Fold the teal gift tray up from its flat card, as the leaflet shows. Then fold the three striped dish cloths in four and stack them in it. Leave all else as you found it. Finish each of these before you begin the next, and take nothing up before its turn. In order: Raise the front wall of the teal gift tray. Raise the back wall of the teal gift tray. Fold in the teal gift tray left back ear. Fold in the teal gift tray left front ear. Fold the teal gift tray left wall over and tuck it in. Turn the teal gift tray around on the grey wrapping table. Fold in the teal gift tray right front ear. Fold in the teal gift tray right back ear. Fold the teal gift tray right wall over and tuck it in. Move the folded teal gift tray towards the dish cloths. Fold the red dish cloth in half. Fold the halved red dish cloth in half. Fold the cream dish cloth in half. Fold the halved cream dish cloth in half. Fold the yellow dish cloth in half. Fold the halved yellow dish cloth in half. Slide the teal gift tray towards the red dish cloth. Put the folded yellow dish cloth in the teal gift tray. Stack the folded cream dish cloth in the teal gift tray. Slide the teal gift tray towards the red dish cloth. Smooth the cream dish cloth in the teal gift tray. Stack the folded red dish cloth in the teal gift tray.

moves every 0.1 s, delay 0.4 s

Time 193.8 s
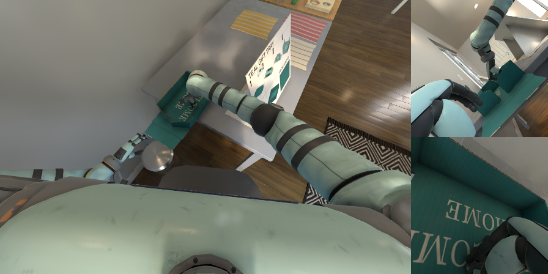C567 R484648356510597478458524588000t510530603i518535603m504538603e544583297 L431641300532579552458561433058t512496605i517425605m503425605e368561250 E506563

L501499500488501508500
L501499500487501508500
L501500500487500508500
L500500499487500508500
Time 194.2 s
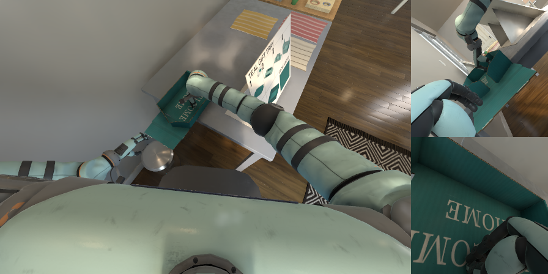C567 R484648356510597478458524588000t510530603i518536603m504539603e544583297 L431641299520592533452539421058t512496605i517425605m503425605e367553253 E506563

L501499499488500507500
L501499500493500505500
Ri501504501
L501499499499500500500
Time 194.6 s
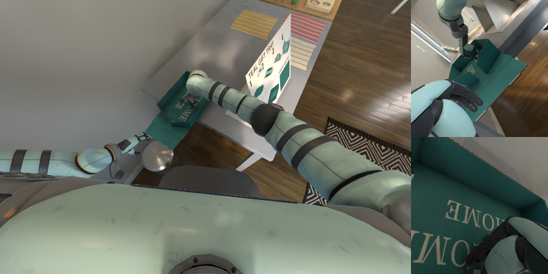C567 R484648356510597478458524588000t510530603i518536603m504539603e544583297 L431642298508599514448516416058t512496605i517425605m503425605e367548258 E506563

hold
hold
R502503498
Le498503493
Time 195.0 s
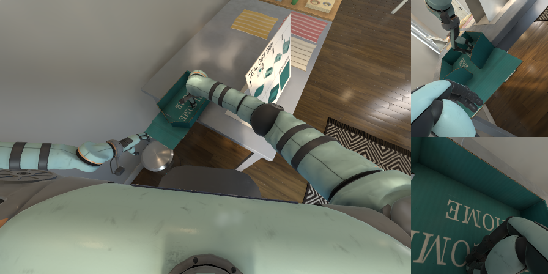C567 R484648356510597478458524588000t510530603i518536603m504538603e544583296 L431642298504600507447509416058t512496605i517425605m503425605e368547260 E506563

R502504498 Le497509484
Le496511479
Le497514476
Ri501505502 Le497514475
Le499517474
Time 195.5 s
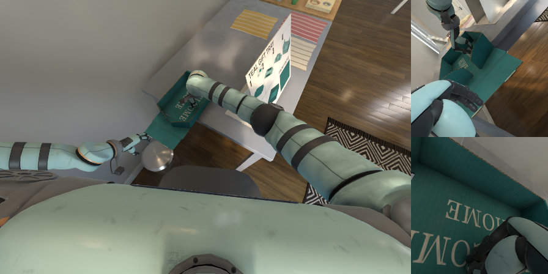C567 R484648356510597478458524588000t510529603i518535603m504538603e544583296 L431642298504600507447508416058t512496605i517425605m503425605e368548258 E506563

Le501521471
Le502521470
Rt501502499 Le504522470
Le507525469
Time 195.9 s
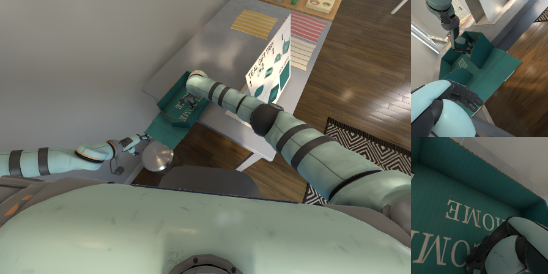C567 R484648356510597478458524588000t510529603i518535603m504538603e543583297 L431642298505600507447508416058t512496605i517425605m503425605e366553249 E506563

Le511528468
Le515531467
L501499500501500501500e520534465
L501499500e526538465
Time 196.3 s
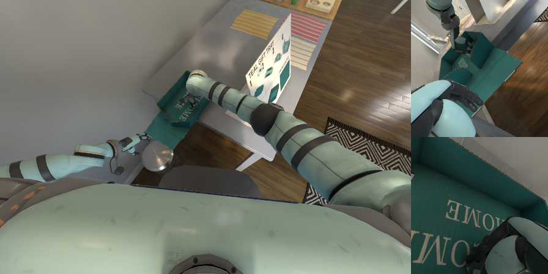C567 R484648356510597478458524588000t510529603i518535603m504538603e543583297 L431642298505600507447508415058t512496605i517425605m503425605e367562236 E506563

Le532540467
Le525528478
hold
hold
